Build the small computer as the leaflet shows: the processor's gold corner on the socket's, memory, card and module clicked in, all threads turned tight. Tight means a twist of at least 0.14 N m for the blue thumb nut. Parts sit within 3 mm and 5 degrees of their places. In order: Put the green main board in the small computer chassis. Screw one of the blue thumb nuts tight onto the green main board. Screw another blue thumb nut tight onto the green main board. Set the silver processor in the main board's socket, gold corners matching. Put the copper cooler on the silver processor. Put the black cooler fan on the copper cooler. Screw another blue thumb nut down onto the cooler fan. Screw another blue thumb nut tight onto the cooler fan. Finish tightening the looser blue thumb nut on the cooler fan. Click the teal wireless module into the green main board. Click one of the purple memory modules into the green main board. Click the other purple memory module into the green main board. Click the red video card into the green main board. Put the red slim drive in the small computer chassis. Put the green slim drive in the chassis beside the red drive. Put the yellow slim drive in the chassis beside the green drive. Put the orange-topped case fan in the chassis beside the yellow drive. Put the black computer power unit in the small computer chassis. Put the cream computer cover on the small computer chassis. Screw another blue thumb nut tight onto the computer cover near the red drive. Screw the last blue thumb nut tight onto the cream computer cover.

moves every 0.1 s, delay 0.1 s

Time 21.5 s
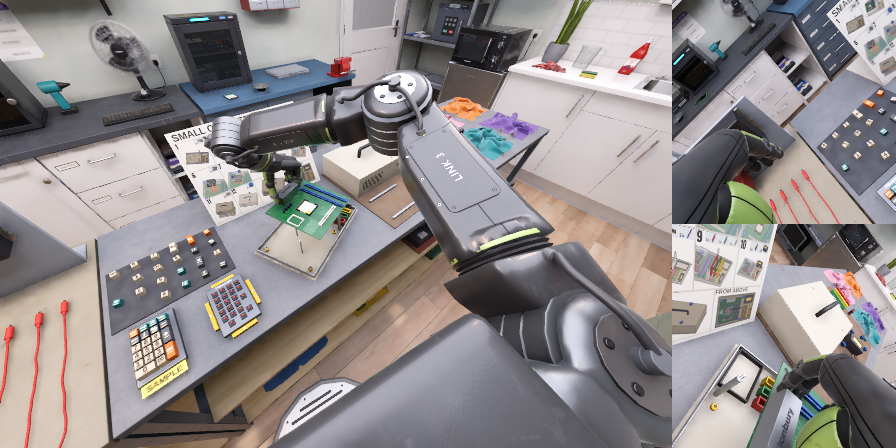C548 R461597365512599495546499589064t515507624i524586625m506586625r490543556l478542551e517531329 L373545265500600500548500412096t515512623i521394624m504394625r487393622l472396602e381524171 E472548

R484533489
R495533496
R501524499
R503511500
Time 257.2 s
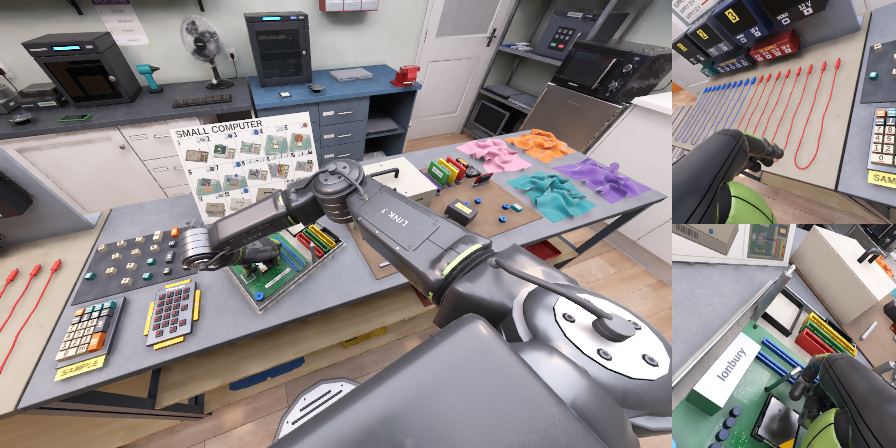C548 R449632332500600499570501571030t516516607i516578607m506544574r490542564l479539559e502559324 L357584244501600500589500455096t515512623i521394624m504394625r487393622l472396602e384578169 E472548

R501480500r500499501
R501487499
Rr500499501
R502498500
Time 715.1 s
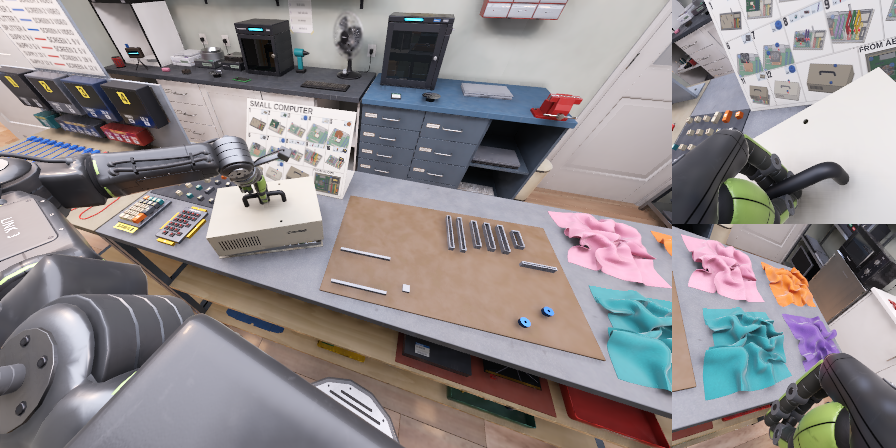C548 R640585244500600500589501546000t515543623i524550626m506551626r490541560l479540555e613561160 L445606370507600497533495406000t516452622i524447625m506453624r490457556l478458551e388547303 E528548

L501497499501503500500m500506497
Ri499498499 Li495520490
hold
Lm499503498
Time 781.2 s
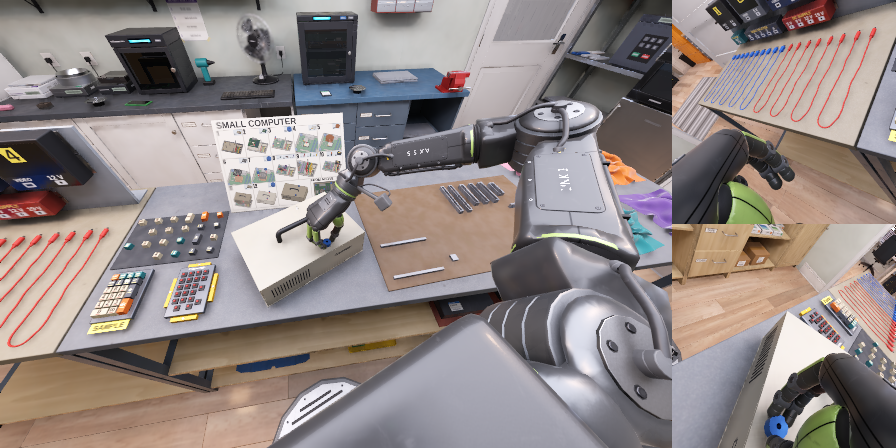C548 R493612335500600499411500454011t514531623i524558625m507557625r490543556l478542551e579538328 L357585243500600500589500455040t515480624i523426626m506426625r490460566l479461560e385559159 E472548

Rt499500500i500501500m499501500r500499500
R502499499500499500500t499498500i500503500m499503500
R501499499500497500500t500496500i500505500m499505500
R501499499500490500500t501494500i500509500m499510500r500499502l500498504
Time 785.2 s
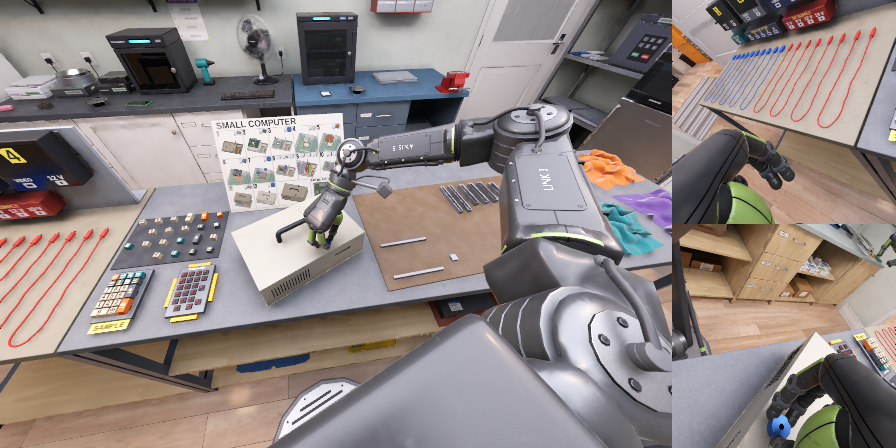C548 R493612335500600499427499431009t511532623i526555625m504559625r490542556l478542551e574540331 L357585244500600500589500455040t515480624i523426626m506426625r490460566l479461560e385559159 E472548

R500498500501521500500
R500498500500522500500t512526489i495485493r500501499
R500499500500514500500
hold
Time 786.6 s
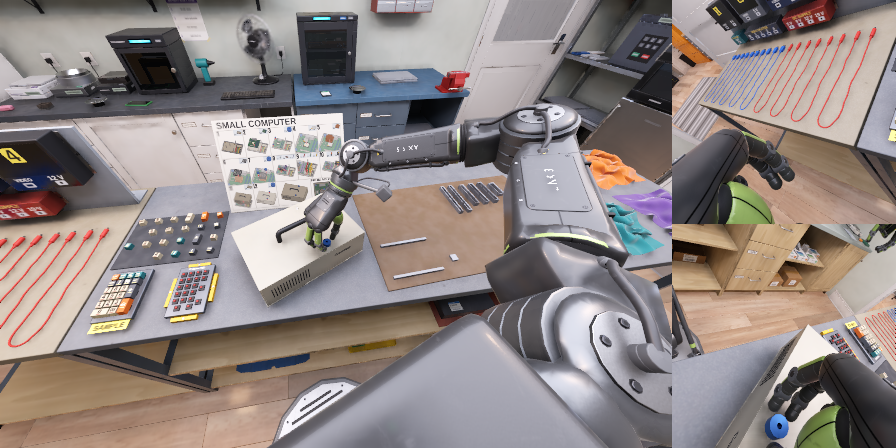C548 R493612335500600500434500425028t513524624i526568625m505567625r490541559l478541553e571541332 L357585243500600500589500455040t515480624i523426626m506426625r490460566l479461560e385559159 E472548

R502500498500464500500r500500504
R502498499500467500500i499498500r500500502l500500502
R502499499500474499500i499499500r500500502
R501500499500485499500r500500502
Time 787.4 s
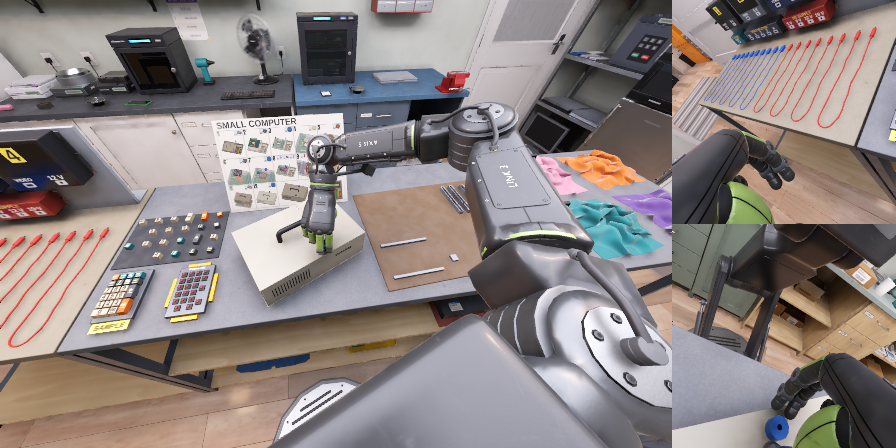C548 R493612335500600500488500401027t515525625i524568626m506567625r490541566l478539559e558542335 L357585243500600500589500455040t515480624i523426626m506426625r490460566l479461560e385559159 E472548

hold
Rt500506500i500494500m500496500
hold
Rt500506500i500494500m500496500
Rt501500500i500494500m500496501
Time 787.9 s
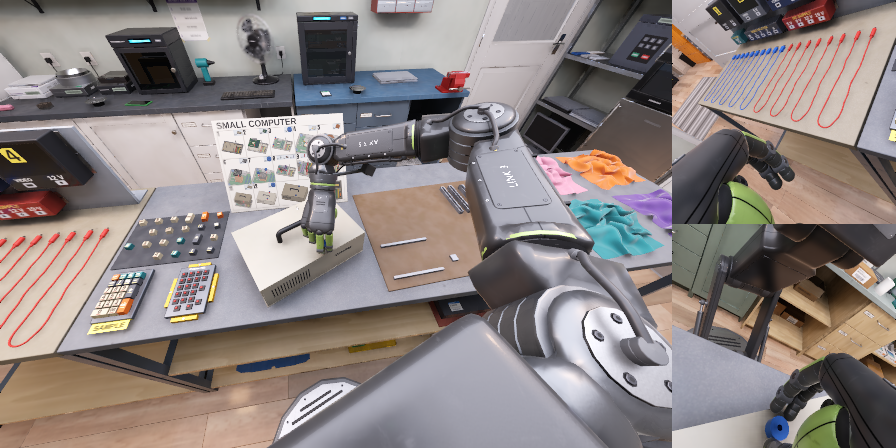C548 R493612335500600500488500401019t515529625i524562626m506564625r490540566l478540559e558541335 L357585243500600500589500455040t515480624i523426626m506426625r490460566l479461560e385559159 E472548

Ri500494499m500496500
Ri500498499m500495500
Rm500494499
Rm500495500
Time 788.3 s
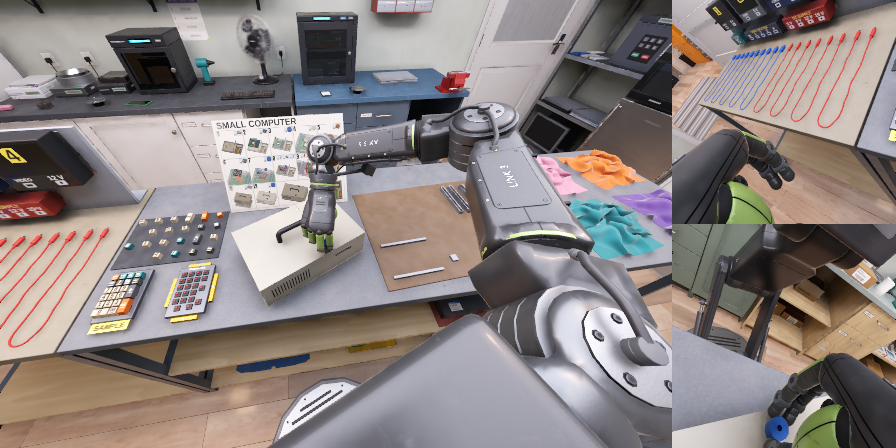C548 R493612335500600500488500401016t515528625i524559625m506559625r490540566l478540559e558542335 L357585243500600500589500455040t515480624i523426626m506426625r490460566l479461560e385559159 E472548

Rt501508498i499497499m500498499
Rt502520494i498491497m500494496r500500497l501500498
Rt502525491i498489496m500491494
Rt502523492m499490495r500500497l501501497
R501499499500509500500i498489496r500500497
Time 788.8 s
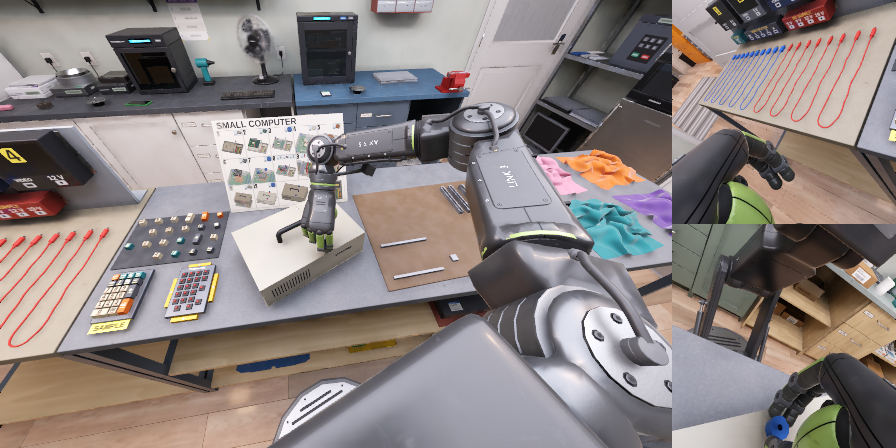C548 R493612335500600500488500401012t514531624i524559625m506558625r490540564l479540557e558542335 L357585243500600500589500455040t515480624i523426626m506426625r490460566l479461560e385559159 E472548

R501499499500525500500t503522492m499489495r500500497l500500498
R501499499500537500500t504525490i497487495m500488494r500500497l500500498
R500499500500542501500t507528489i497486495m500486493r500500497l500500498
R500499500500534501500t510530488m499484492l500501498
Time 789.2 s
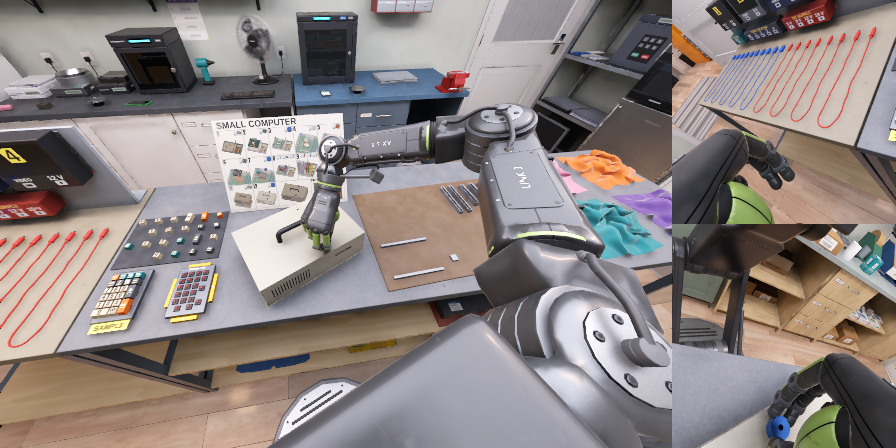C548 R493612335501600499449500414012t509531623i524557625m506559625r490540560l479540554e570541332 L357585243500600500589500455040t515480624i523426626m506426625r490460566l479461560e385559159 E472548

R500498500500517501500t513530488r500501497l500501498
Rt514530488l500501498
Rt515529488l500501498
Ri496487494m502486493r500501499
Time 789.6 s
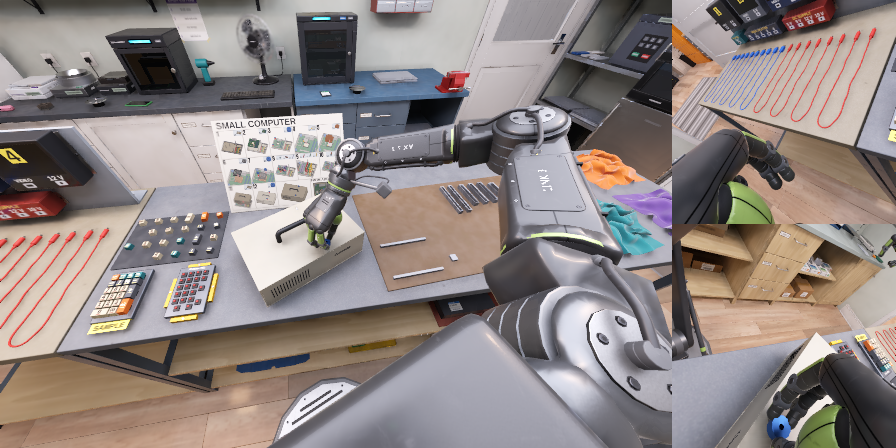C548 R493612335500600499431499428009t509532623i524556625m503557625r490541557l478541552e573541331 L357585244500600500589500455040t515480624i523426626m506426625r490460566l479461560e385559159 E472548

R500499500501504500500e501495499
R500499500501512500500
R500499500500519500500t509529488m500485492r499501499
R500499500500522500500
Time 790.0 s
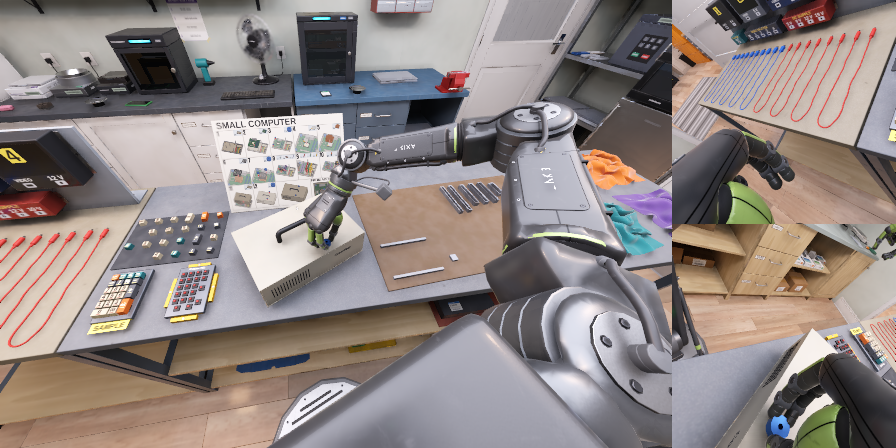C548 R493612335500600499422500437011t513532624i524557625m506558625r490542556l478542551e576539330 L357585244500600500589500455040t515480624i523426626m506426625r490460566l479461560e385559159 E472548

R500499501500518500500
R500499501
R500499501501503500500
Rt513529488m499483491
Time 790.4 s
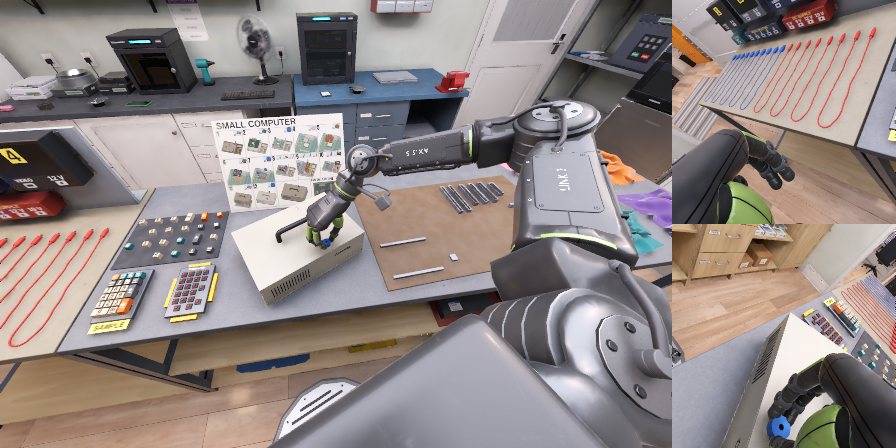C548 R493612335501600499411500453011t511532623i523557625m506559625r490543556l478542551e579538329 L357585244500600500589500455040t515480624i523426626m506426625r490460566l479461560e385559159 E472548

hold
hold
R500499501500499500500t508516495i498493497m498491496
Rt499500500i499500500m499500500
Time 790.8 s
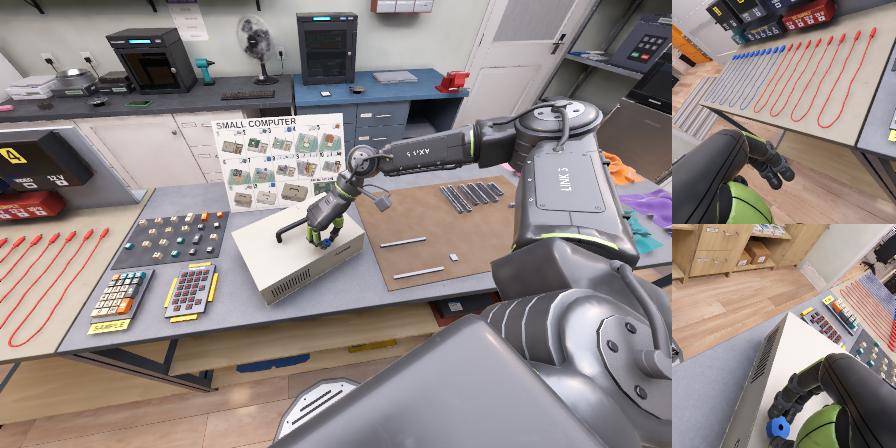C548 R493612335500600499411500454011t511532624i524557625m508559625r490543556l478542551e579538328 L357585244500600500589500455040t515480624i523426626m506426625r490460566l479461560e385559159 E472548

R500499501500499500500t500498500i500502500m499502500
R500499501500497500500t500496500i500504500m500504500
R501499501500490500500t503494500i500508500m500508500r500499502l500499501
R501500500500481500500t504494500i500509500m500507500r501497503l501498505
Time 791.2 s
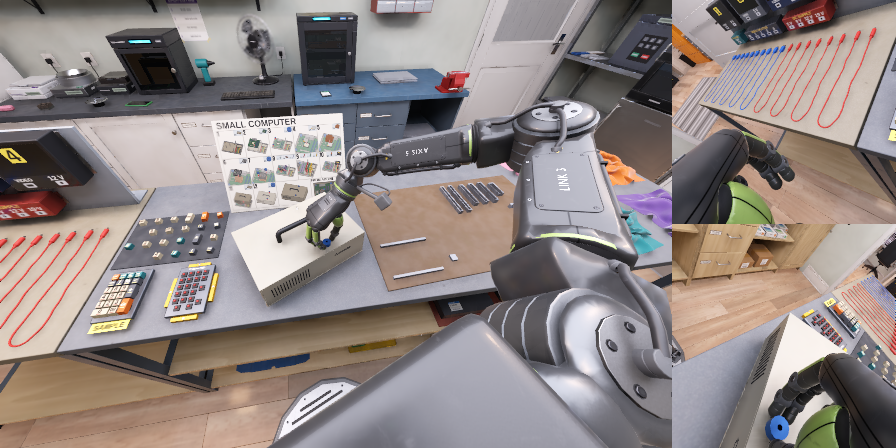C548 R493612335500600499413500450018t510528624i524561625m507562625r490543556l478542551e578539329 L357585244500600500589500455040t515480624i523426626m506426625r490460566l479461560e385559159 E472548

R501500498500471500500t504498501i500508500r500498506l500499503
R502499498500465500500i500503501r500499504l501499505
R502499499500463500500t501502500r500500503l501499504
R501499499500463500500i500498500r500500502
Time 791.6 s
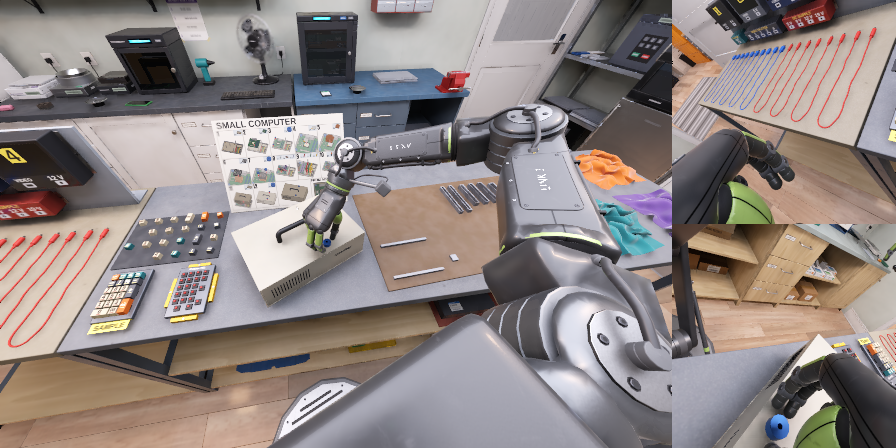C548 R493612335500600499444500417029t514525625i524569626m507568625r490540562l478540556e567541333 L357585243500600500589500455040t515480624i523426626m506426625r490460566l479461560e385559159 E472548

R501499499500467500500r500500502l500499502
R502499499500473500500r500500502l500500502e475497505
R502499499500485500500r500500502
R501499499500495500500r500500502
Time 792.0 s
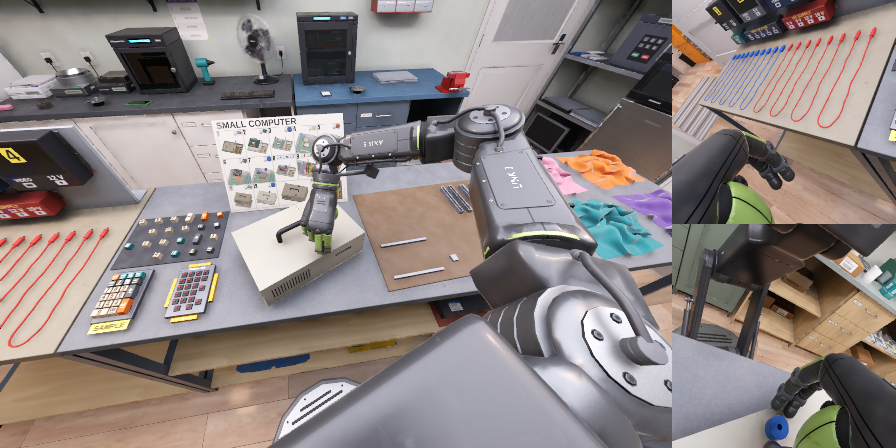C548 R493612335500600499487499401027t514526624i524567625m507568625r490540564l479539559e558541335 L357585243500600500589500455040t515480624i523426626m506426625r490460566l479461560e385559159 E472548

hold
hold
Rt500504500i500495500m500495500
hold
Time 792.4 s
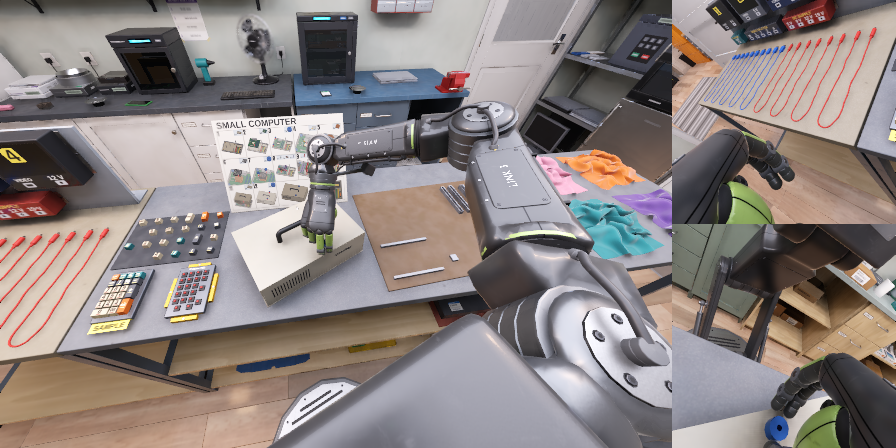C548 R493612335500600499489499401026t515526624i524567625m507568625r490540566l479539560e557541335 L357585243500600500589500455040t515480624i523426626m506426625r490460566l479461560e385559159 E472548

Ri500495500m500495500
Rt500499500i500495500m500494500
Ri500495500m500495500
Ri500495500m500494500
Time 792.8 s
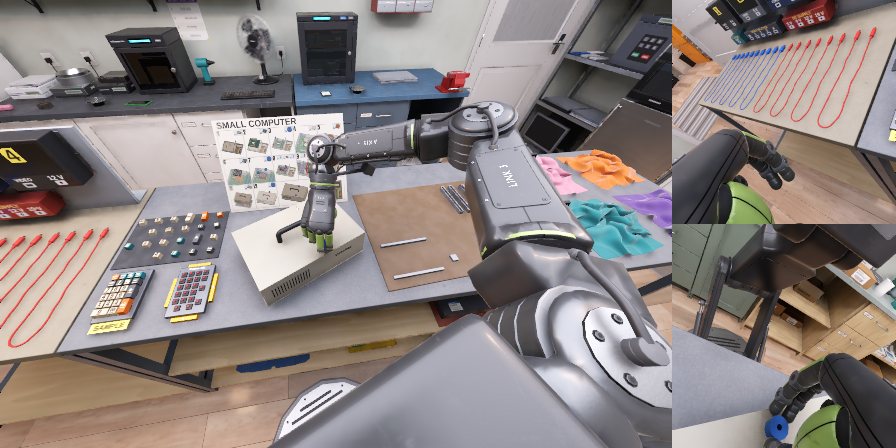C548 R493612335500600499488499401018t515528624i524561626m507561626r490540566l479539560e557541335 L357585243500600500589500455040t515480624i523426626m506426625r490460566l479461560e385559159 E472548

Ri500499500m500494500
Rt501507499i499497499m499497498
Rt502519495i498491496m499492495r500501498l500500498
Rt503527491i497487495m499488493r500500497l501500497
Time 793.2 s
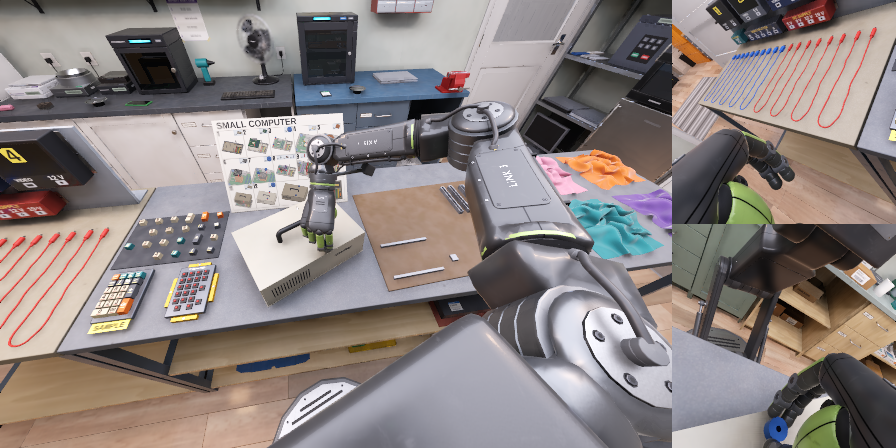C548 R493612335500600499488499401014t515529624i524558625m506558625r490540565l479539559e557541336 L357585243500600500589500455040t515480624i523426626m506426625r490460566l479461560e385559159 E472548

R502499500500503500500t502520493i498489496m499490495r500500497
R501499500501517500500t502521493i498488496m499489495r500500497l501501497
R501499499501532500500t503521493r500500497
R501499500500541500500t504524492i497486495m499487494r500500497l500500498
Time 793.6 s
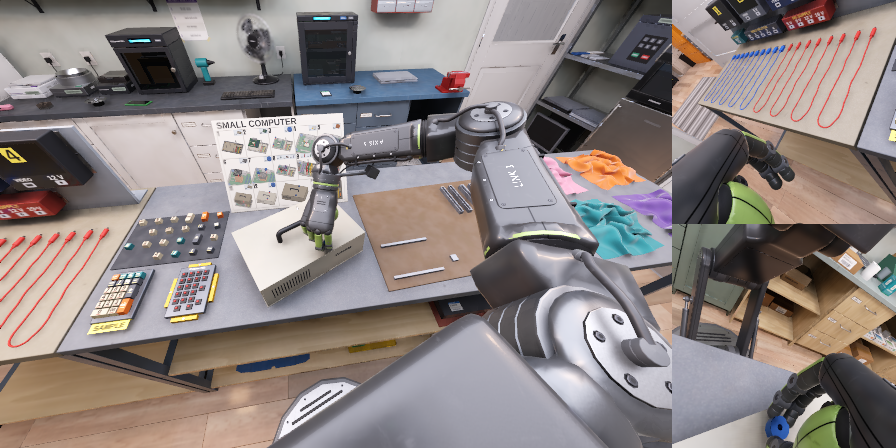C548 R493612335501600500464500407012t511530624i525556625m506558625r490540561l479540556e564541334 L357585243500600500589500455040t515480624i523426626m506426625r490460566l479461560e385559159 E472548

R500499501500541501500t507527490m499485493r500500497l500500498
R500499501500526501500t511529489i496486494m499483492l500500498
R501499500t513528489r500501497l500501498
Ri495485493m501486492l500501498
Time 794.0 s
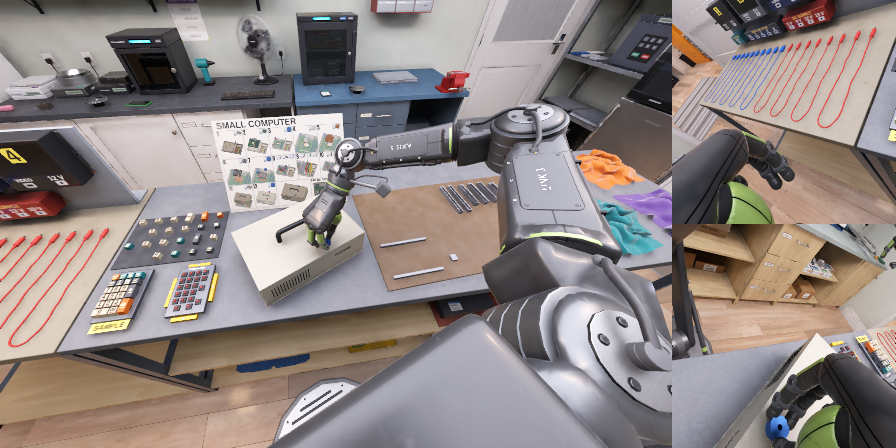C548 R493612335500600499431500428008t507533623i525556625m503555625r490540558l479540553e572541331 L357585244500600500589500455040t515480624i523426626m506426625r490460566l479461560e385559159 E472548

Rt514527489m502487493l500501498
Rt515527489r499501499
hold
R502499499500505500500
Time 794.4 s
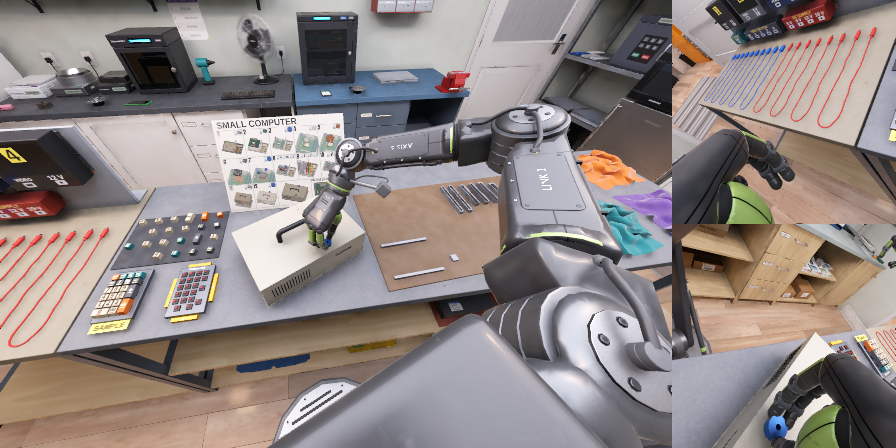C548 R493612335500600499431500427009t509532623i523558626m506556625r490541556l478541551e573541331 L357585243500600500589500455040t515480624i523426626m506426625r490460566l479461560e385559158 E472548

R502499499500513500500i497482492m499488493r500502499
R502499500501519500500
R502499500500523500500t516528488
R502499499500518500500
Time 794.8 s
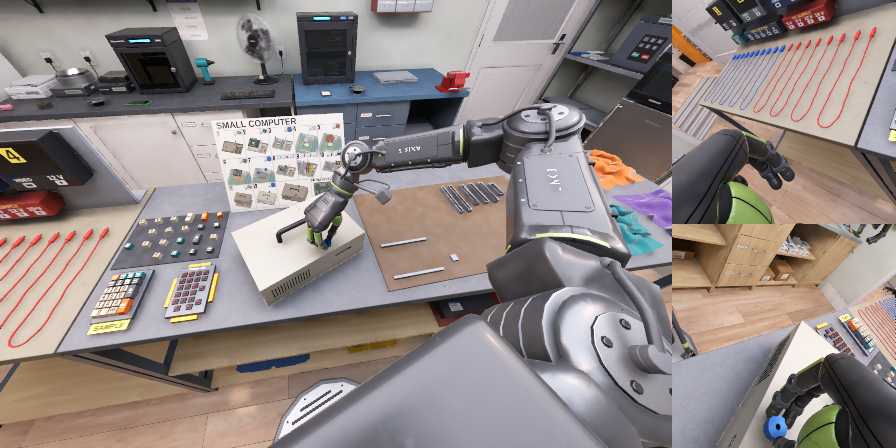C548 R492612335500600499415500447008t507533623i526556625m507556625r490543556l478541551e578539329 L357585243500600500589500455040t515480624i523426626m506426625r490460566l479461560e385559159 E472548

R502499499500509500500
Rt520527489i494482492m498486493
hold
Rt521528488m498485492
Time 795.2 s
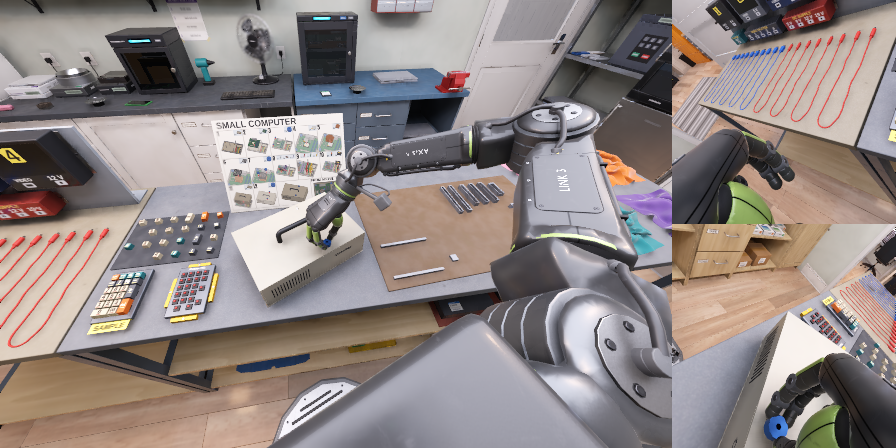C548 R492612335500600499411500454008t507533623i526556625m506557625r490543556l478541551e579539328 L357585243500600500589500455040t515480624i523426626m506426625r490460566l479461560e385559159 E472548

Rt511515496i496491496m500492496
Rt499500500i499500500m501500500
Rt499498500i500502500m501502500
Rt500496500i501504500m500504500
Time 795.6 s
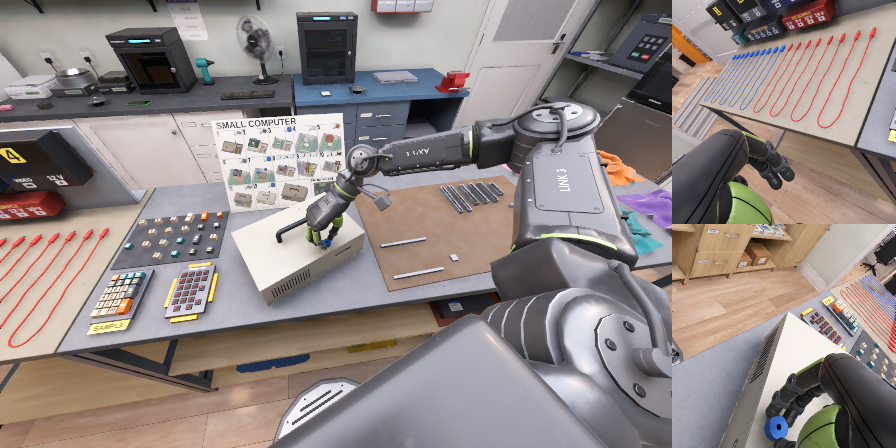C548 R492612335500600499411500454011t505531623i526558625m507558625r490543556l478541551e579539328 L357585243500600500589500455040t515480624i523426626m506426625r490460566l479461560e385559159 E472548

Rt504492500i500511500m500510500r500499502l500499501
Rt508492501i500512500m500511500r500496503l501497503
Rt507497501i498507500m500507500r500499505l501498505
Rt505501501i498501500m500501500r500499504l500499503
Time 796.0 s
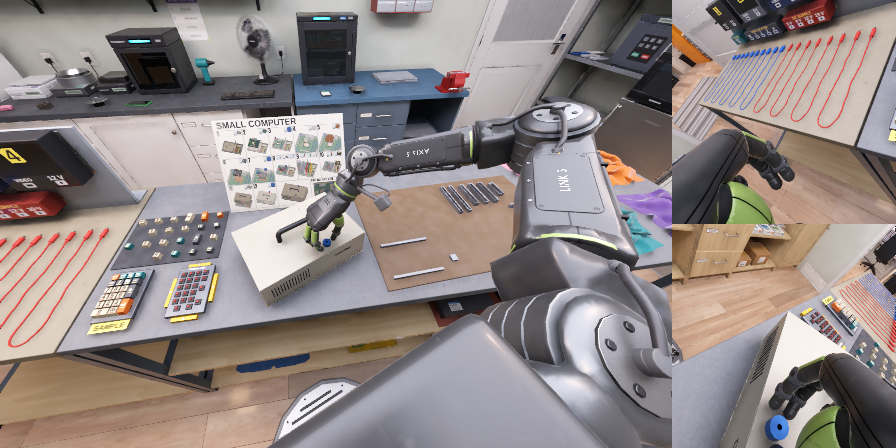C548 R493612335500600499411500454030t512523624i526569625m507569625r490540559l479539554e579539328 L357585243500600500589500455040t515480624i523426626m506426625r490460566l479461560e385559159 E472548

Rr500501505l500500502
Ri499499500l500500502
R502492500r500501503
R503480501500498500500t501500500r500500502l501500502
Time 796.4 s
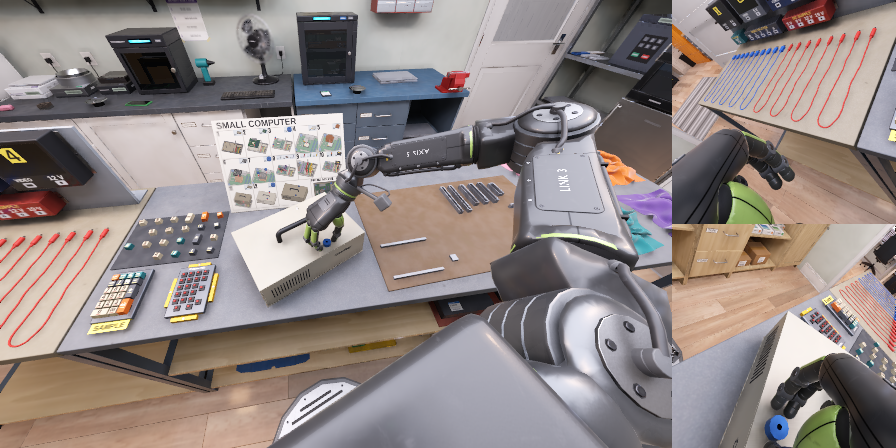C548 R493611335500600499411500454027t514526624i524568625m507568625r490541564l478539557e580538328 L357585243500600500589500455040t515480624i523426626m506426625r490460566l479461560e385559159 E472548

R506477502500493500500l501500502
R510484505500488500500r500499501
R514492508500485500500r500499501l500500501
R515497508500483500500l500500501
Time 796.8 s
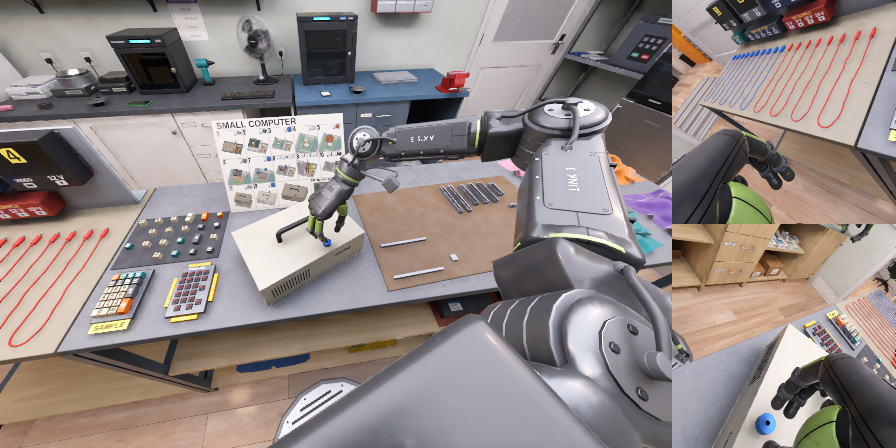C548 R496604338500600499420500440027t515526624i524568625m507568625r490540566l479539559e580538328 L357585244500600500589500455040t515480624i523426626m506426625r490460566l479461560e385559159 E472548

R515498508500482500500e493498503
R515498508500482500500e493498503
R515497508500483500500
R515497508500483500500
